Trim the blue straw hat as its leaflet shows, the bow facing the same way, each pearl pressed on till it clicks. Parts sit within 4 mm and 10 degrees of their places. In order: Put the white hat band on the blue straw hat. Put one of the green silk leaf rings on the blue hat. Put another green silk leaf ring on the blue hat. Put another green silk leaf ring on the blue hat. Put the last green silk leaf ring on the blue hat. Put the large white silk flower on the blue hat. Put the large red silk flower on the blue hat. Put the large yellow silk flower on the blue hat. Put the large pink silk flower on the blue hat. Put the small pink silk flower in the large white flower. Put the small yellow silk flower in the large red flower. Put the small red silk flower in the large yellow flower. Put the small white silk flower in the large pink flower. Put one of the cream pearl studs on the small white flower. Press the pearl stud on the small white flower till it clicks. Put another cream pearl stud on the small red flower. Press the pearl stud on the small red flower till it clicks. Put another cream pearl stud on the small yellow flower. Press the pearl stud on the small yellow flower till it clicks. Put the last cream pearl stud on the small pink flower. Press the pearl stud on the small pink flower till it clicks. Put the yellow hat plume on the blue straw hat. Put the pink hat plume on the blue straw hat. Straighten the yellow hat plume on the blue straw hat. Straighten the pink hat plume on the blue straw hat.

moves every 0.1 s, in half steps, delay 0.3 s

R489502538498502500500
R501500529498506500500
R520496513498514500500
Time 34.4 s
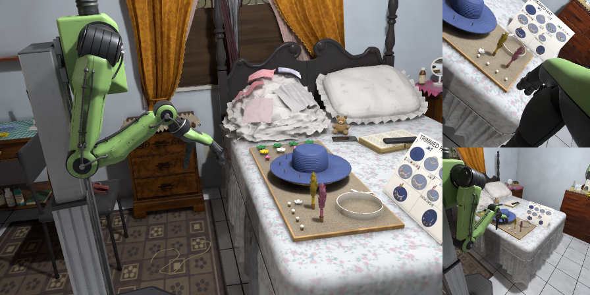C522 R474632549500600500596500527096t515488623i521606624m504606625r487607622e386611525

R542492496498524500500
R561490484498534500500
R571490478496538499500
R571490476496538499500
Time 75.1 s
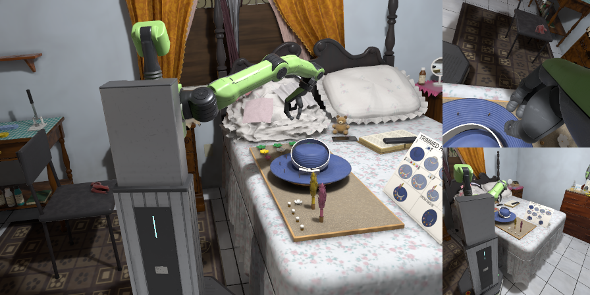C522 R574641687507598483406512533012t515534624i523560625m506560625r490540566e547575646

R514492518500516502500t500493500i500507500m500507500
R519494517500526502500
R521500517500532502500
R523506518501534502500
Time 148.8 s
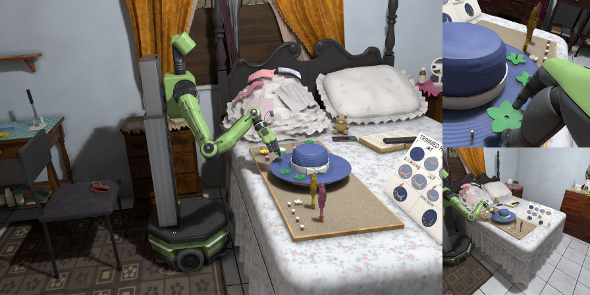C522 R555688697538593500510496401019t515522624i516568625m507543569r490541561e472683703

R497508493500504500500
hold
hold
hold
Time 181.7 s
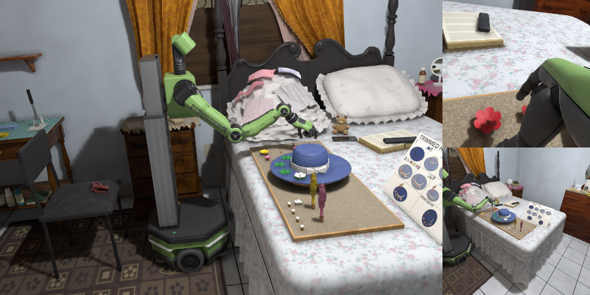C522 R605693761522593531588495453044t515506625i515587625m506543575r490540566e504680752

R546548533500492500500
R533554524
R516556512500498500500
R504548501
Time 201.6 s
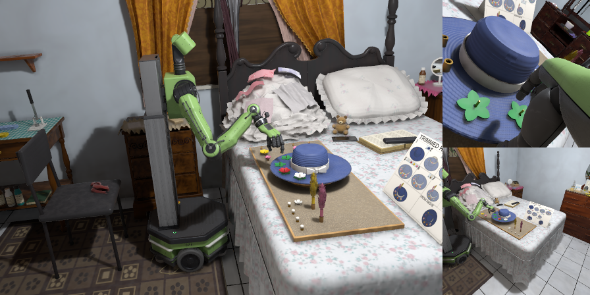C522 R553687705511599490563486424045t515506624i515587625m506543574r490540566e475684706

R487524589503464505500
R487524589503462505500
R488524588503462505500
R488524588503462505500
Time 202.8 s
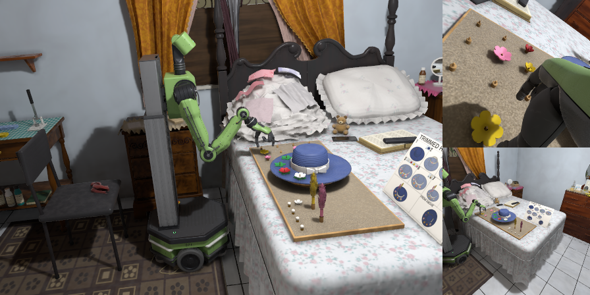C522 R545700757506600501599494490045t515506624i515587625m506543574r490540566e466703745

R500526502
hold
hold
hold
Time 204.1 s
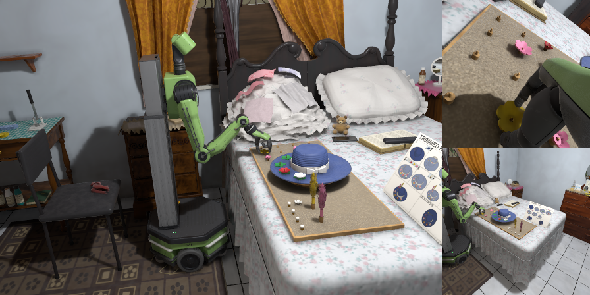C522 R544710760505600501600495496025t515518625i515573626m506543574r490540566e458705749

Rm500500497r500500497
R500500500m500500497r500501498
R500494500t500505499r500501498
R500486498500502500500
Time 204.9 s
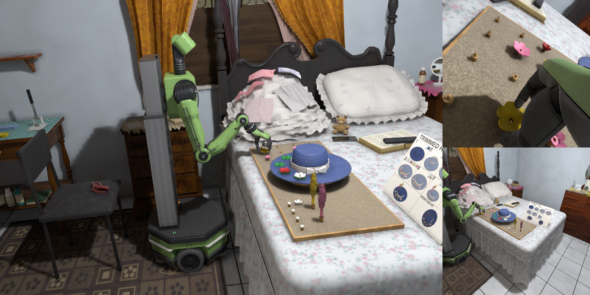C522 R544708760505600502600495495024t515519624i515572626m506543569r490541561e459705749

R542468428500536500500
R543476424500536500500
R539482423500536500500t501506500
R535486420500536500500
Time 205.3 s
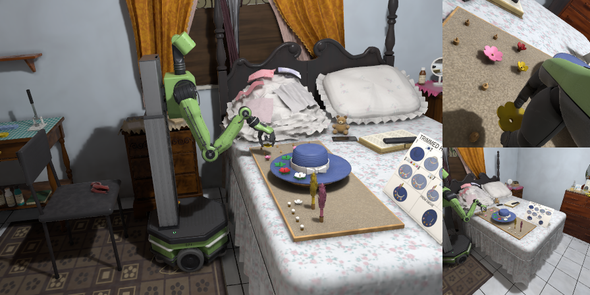C522 R549697750506600501598495479024t515519624i515572626m506543568r490541561e469702742

R529488419498534500500
R525488418498534500500
R517488420500536500500
R512488423500536500500
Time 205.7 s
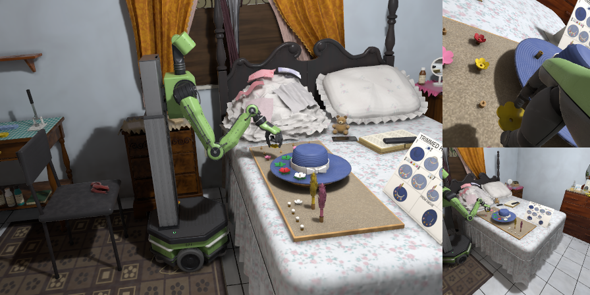C522 R557693735505600500589495455023t515519624i515571626m506543568r490541561e478696731

R504488423500534500500
R499488424498534500500
R495490427498536500500t499505499
R492490428500536500500
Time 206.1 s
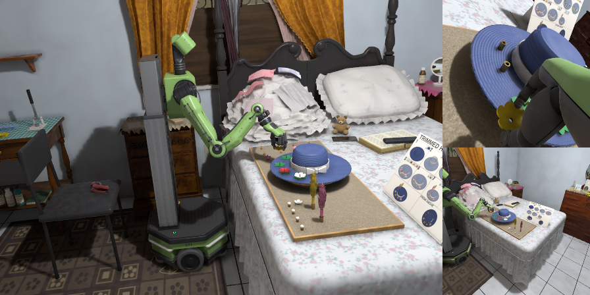C522 R560690719505600499575495434023t515520625i515571626m506543568r490541561e481689721

R490492430500536500500
R490494430500534500500
R489500434498532500500
R490504438500530500500
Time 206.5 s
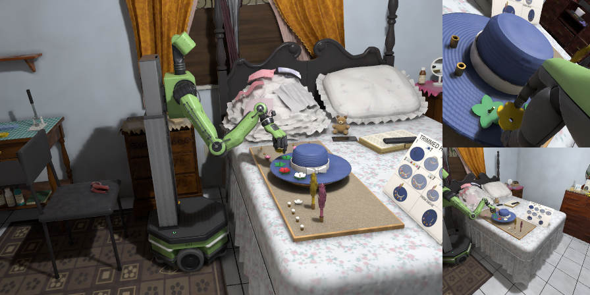C522 R559688704505600497557495418022t514520624i515571626m506543568r490541561e482684712

R491514451500524500500
R494520464500516500500
R496518481500508500500
hold
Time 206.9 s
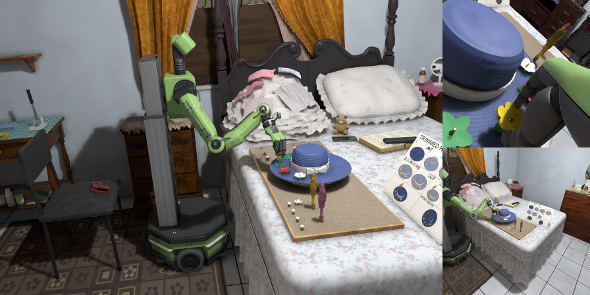C522 R557688691504600496537495407022t514520624i515571626m506543568r490541561e482679706

hold
hold
R498508500
R499512498500500500500
hold
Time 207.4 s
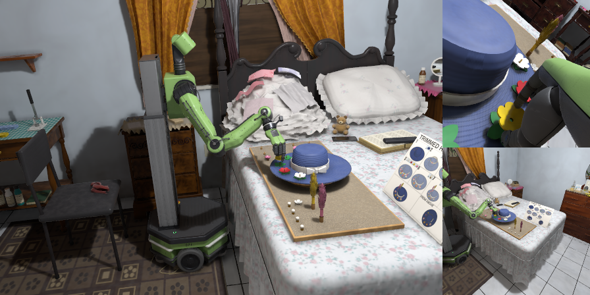C522 R556690687504600496531495405022t514520624i515571626m506543568r490541561e481678704

R500504498
R500502500500500500500
hold
hold
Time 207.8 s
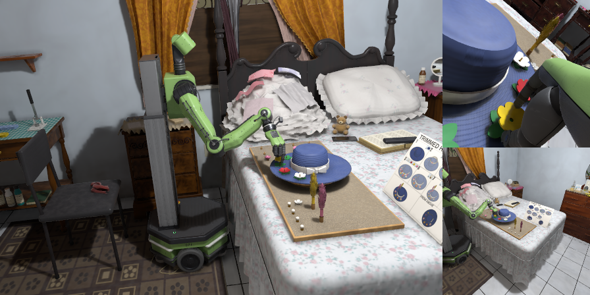C522 R556691687503600496531495405022t514520624i515571626m506543568r490541561e480679704

R501504502
R503504503500498500500
R503510503
R502514500
R500520500500498500500
R500520500
hold
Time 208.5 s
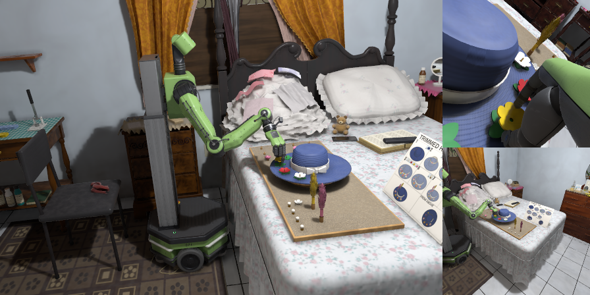C522 R556692687503600496532495405022t514521624i515571626m506543568r490541561e480679704

hold
hold
Rt501503499
Rt500501500i500499500
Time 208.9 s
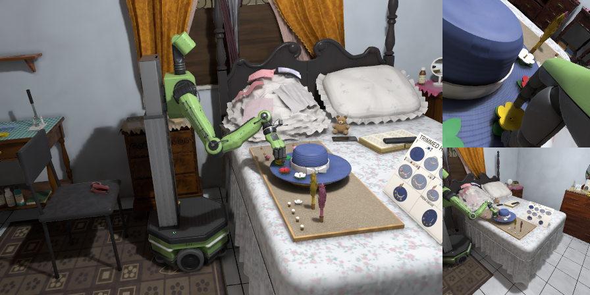C522 R556695687503600496533495406022t514521624i515571626m506543568r490541561e479680704

Rt500499500i500501500
Rt500498500i500503500
Rt500497500i500504500
Rt500495500i500504500
Rt500489500i500512500m500500503r500499502
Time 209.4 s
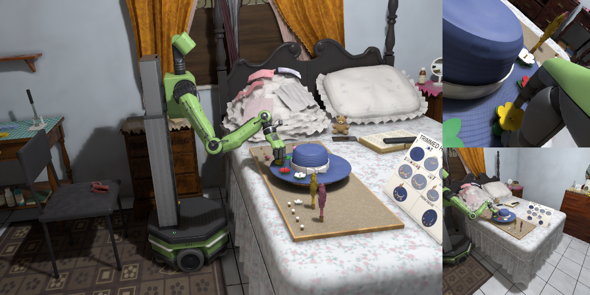C522 R556695687504600496533495406023t514520624i515572626m506543568r490541561e479680704

Rt500489500i500512500m500500504r500499504
Rt501492500m500500504r500499504
Rm500500503r500500503
hold
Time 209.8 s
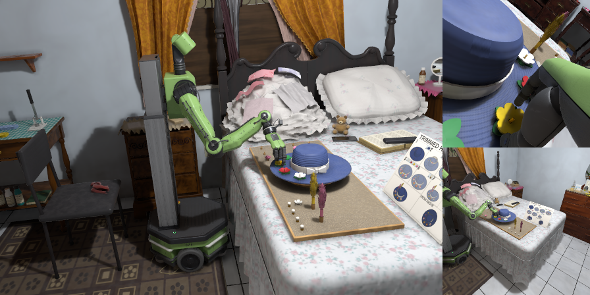C522 R556695687504600496533495406031t514514624i515578626m506543569r490541561e479680704

Rr500500501
R501500502
R502482509500498500500
R503462521500494500500
R506458546500482498500
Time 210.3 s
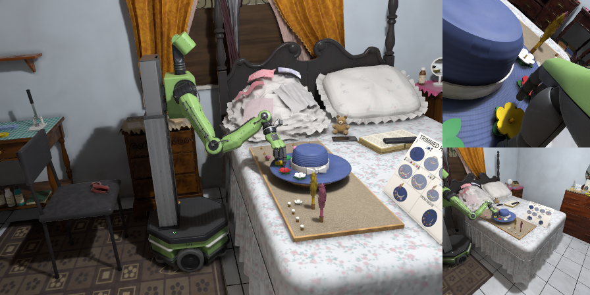C522 R556695687504600496533495406044t515506624i515587626m506543574r490540566e479680704

R510468572500470498500
R510480589503464497500m500500501
R513484595503464495500
R514486598506464493500
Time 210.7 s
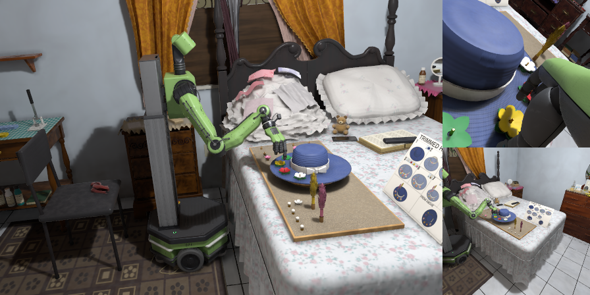C522 R557688693505600496541494409044t515506624i515587626m506543574r490540566e481679706

R519488601508464492500
R525488604511466490500
R533488606511468488500
R541486604513470489500
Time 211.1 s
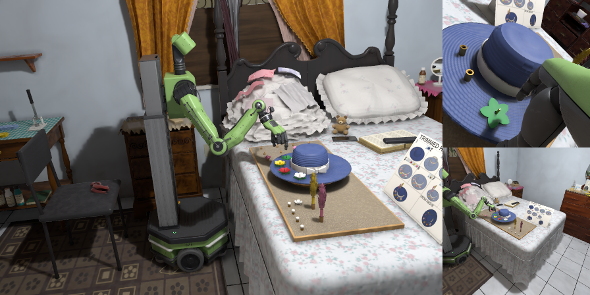C522 R560684713509600501563495422044t515506624i515587626m506543575r490540566e484684714

R548486602512472491500
R556486595514474491500
R562490593514478491500
R566498587514480491500
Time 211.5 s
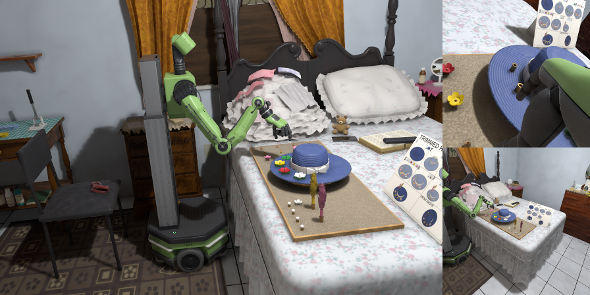C522 R567681733515598511578495438044t515506624i515587626m506543575r490540566e489688728

R568510586514482491500
R562538576512486493500
R553566564510488494500
R537594544507494496500
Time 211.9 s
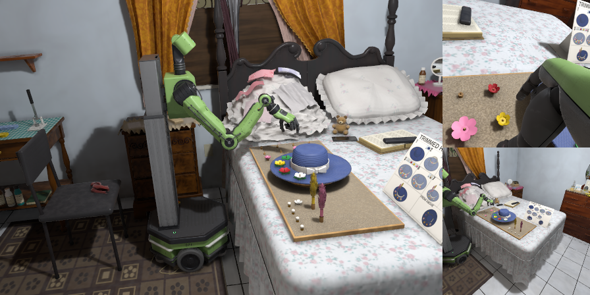C522 R581679752518596523587495450044t515506624i515587626m506543575r490540566e496686743

R523604526507498496500
R510602511
R503588503
R500566500500500500500
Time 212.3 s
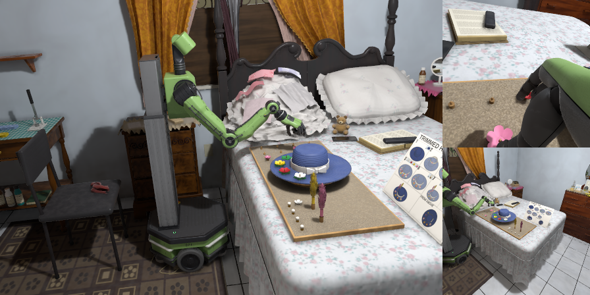C522 R591692764520593531590495457044t515506624i515587626m506543575r490540566e497687752

R500548500
R500526500
hold
hold
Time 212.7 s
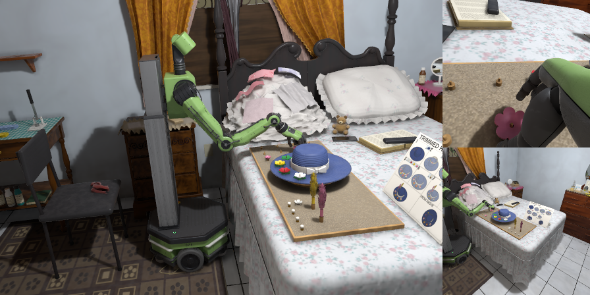C522 R591708765520593532590495457044t515506624i515587626m506543575r490540566e491692753

hold
R499502498t500509500i500493500
R497500497t500512500i500490500
Rt500512500i500490500
Rt500510500i500488500
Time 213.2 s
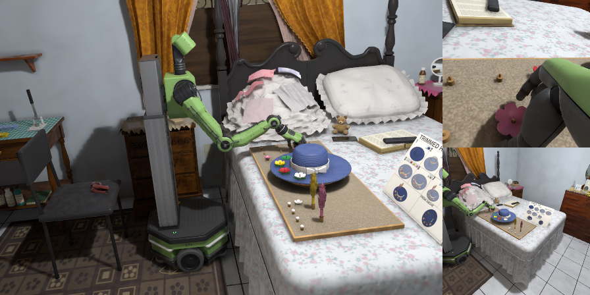C522 R591710765520593532590495457044t515506624i515587626m506543575r490540566e490692753

Rt500509500i500487500
Rt500497500i500492500
Rt500501499i501496498m500500498r500500499
Rt500502499i501497498m500500497r500500497
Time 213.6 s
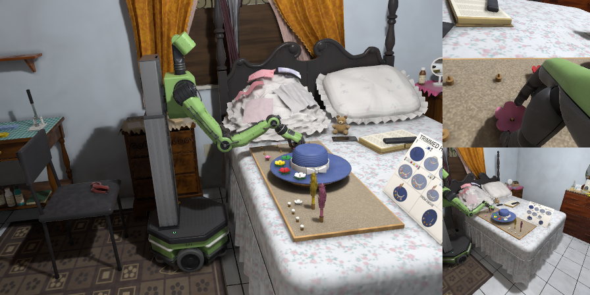C522 R591710765520593532590495457025t515519624i515575626m506543575r490540566e489693753

Rm500500497
Rt500507500i500496500m500500497r500500497
Rm500500497r500501498
R500496500r500501498
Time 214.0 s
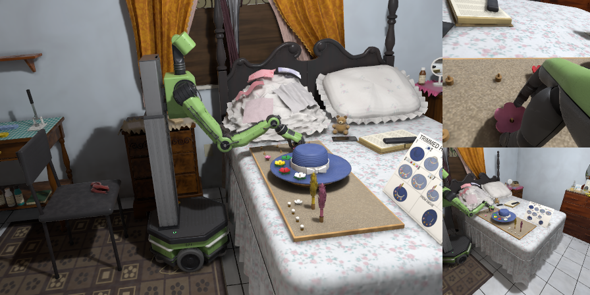C522 R591710765520593532590495457026t515517624i515573625m506543572r490540564e489693753

R498486500
R496466489500504500500
R489450475500508500500
R479446450500516500500
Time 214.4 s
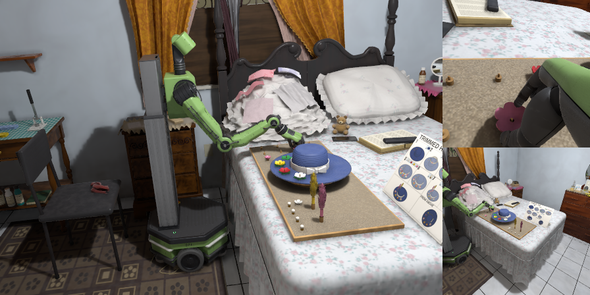C522 R591709765520593532590495457024t515519625i515573626m506543569r490541561e489693753

R470452427500524500500
R463462411500528500500
R460468406500530500500
R460474406500532500500
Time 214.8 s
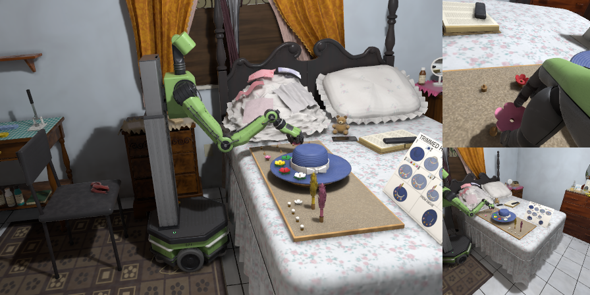C522 R588699757523593530586495449024t515519625i515573626m506543569r490541561e490692749

R460478406500534502500
R462482409500536502500t500505499i501494499m500501499
R463484411500536500500
R465488414500536500500
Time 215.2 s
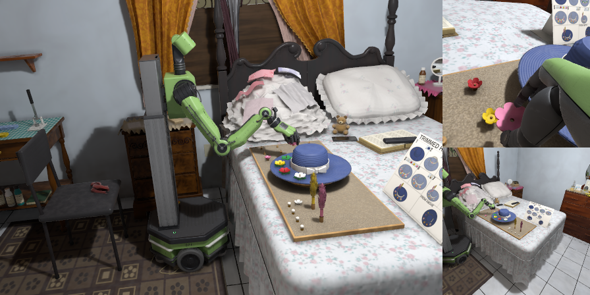C522 R580692739529592524573495432023t515520625i515573626m506543569r490541561e487692736

R466490418500534502500
R469494423500534502500
R471500430500530500500
R478508446500524500500
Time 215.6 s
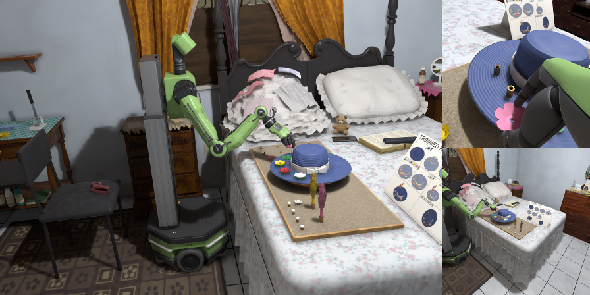C522 R572689721534592517553495415023t515520624i515572625m506544568r490541561e483689722

R482516461500516500500
R490514479500508502500
hold
hold
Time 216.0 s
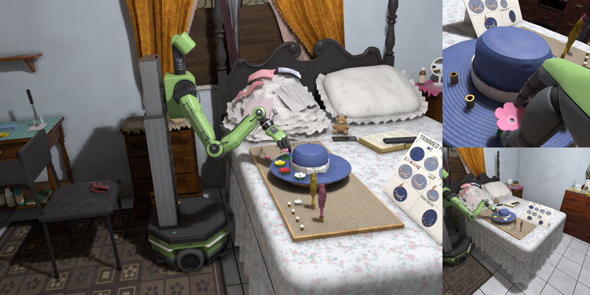C522 R567689708537592510536496407023t515520624i515572625m506544568r490541561e479686713

hold
R500508500
R500512500
hold
R502506500
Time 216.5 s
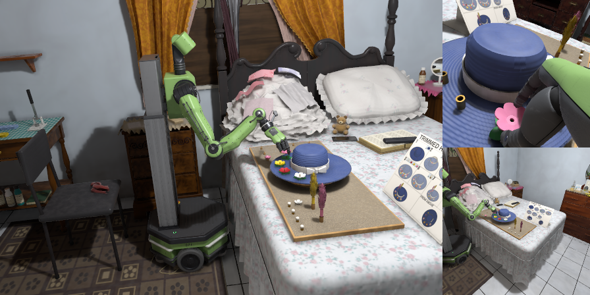C522 R566690706536593509534495406023t515520624i515572625m506544568r490541561e477686711

hold
hold
hold
R501504502
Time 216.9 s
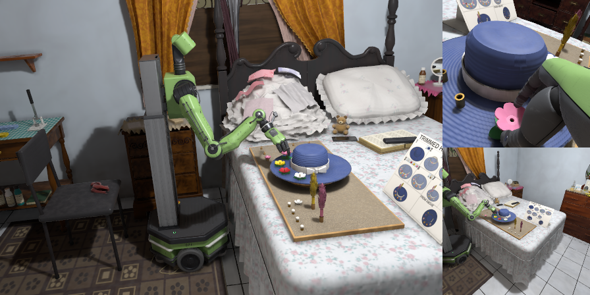C522 R566691706536593509534495406023t515520624i515572625m506544568r490541561e477686711

R501510502500498500500
R501516502
R500520502500498500500
R500520502500498498500
Rt501505499
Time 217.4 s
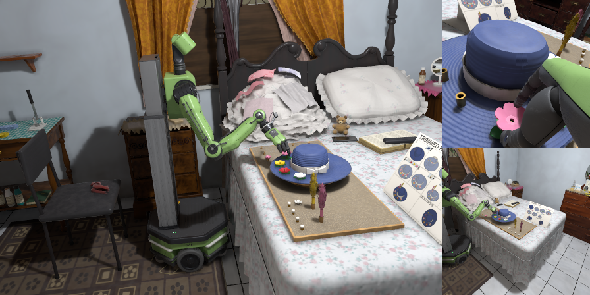C522 R566692706536593509535495406023t515520624i515571625m506544568r490541561e477686711

hold
R502502500
hold
Rt501503500i500497500
